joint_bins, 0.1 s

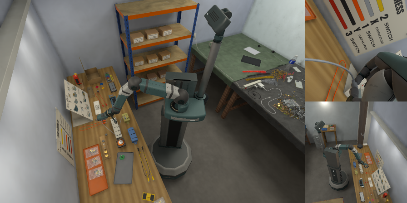R joints 89 66 89 -29 -27, 66 -679 112, -27 -34 -90, 38 -90 23, 1, tips 18 34 106, 18 57 109, 6 44 64. Torso joints 794. Base. Camera 866 -132 1311, -66 -6 -75, -9 100 0

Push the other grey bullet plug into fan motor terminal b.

128 122 134 127 142 1 128 128 128 128 128 128 128 128 128 128 128 128 128
